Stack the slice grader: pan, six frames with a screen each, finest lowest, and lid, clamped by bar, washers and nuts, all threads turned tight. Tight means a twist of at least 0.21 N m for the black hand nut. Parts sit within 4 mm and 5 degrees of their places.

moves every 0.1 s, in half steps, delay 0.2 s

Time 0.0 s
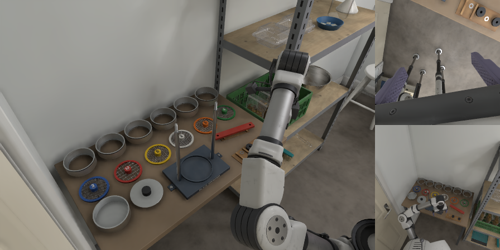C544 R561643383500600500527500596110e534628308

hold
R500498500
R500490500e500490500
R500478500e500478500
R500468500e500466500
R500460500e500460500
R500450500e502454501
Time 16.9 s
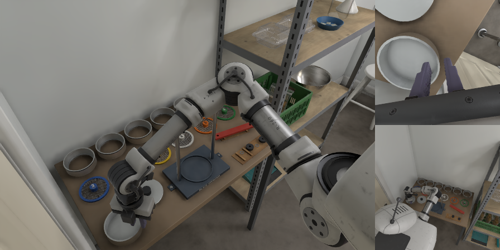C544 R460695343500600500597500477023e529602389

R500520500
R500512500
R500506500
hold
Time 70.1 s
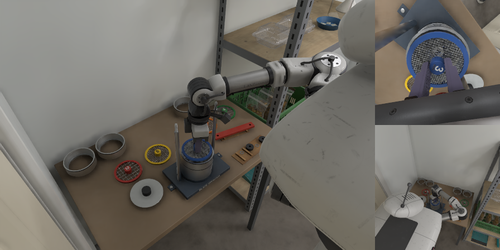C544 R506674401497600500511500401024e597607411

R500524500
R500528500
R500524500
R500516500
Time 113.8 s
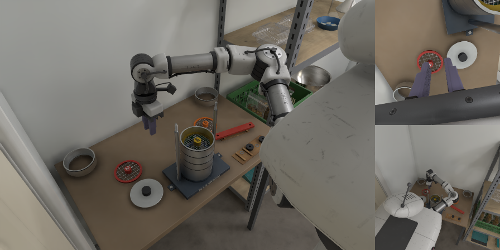C544 R467658407498600497563499422024e557604419

R398526479503462499500
R397526481502462501500
R397528481502462501500
R398530479502462501500
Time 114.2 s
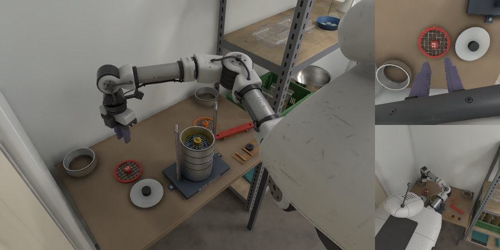C544 R442664402500600498584499446024e534608416

R408536482502466501500
R423542486504472502500
R448548490503482504500
R471550495501490503500
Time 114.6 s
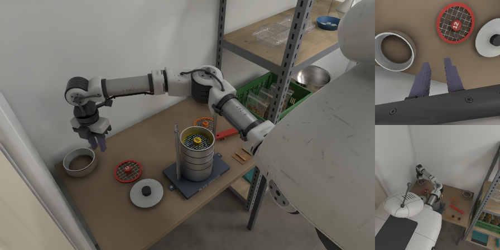C544 R421671398501600499595499470024e512614407

R489540499
R497524501
R500510500
hold
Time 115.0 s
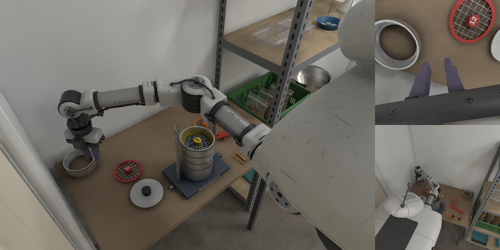C544 R416680397500600500597500476024e505620403

R500500500
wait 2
B509500500
B523500500
B534500500
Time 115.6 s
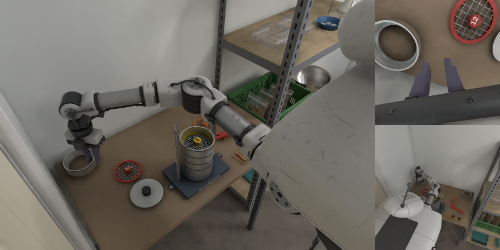C544 R416681397500600500597500476024e505620404

R497508505 B533500499
B521500499
hold
hold
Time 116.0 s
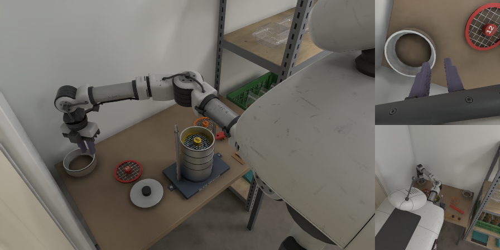C544 R409681405500600500597500476024e498620413

hold
hold
hold
hold
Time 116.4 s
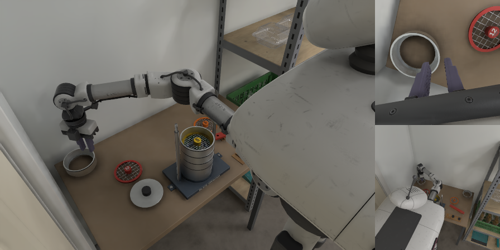C544 R408680407500600500597500476024e497620414

R500500500
R500512500
R498526499
R499536497500498500500
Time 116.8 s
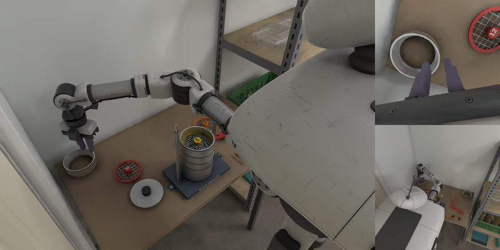C544 R408681408500600500597500476024e497620414

R499542497
R500534500
R500522500
hold
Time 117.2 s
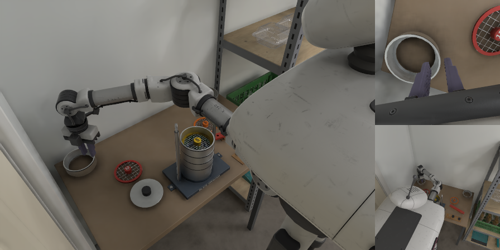C544 R408688407500600500597500477024e497624414

R500502500
hold
hold
R501512498
R502526496
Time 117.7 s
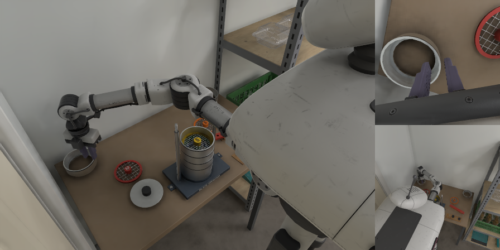C544 R408691407500600500597500477024e497625414

R502538496
R502542496
R502534496
R501520498
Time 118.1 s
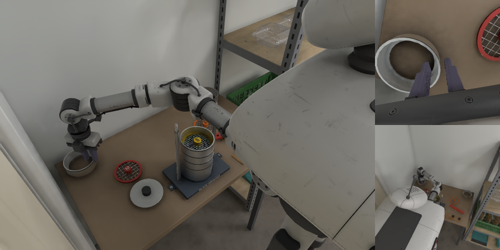C544 R408695407500600500597500477024e497627414

R500510500
hold
hold
R500498500500498500476
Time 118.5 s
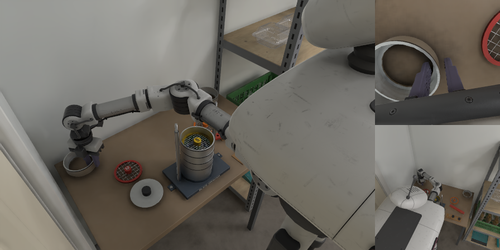C544 R408701407500600500597500477024e497630414

hold
R500500500500500500500
hold
hold
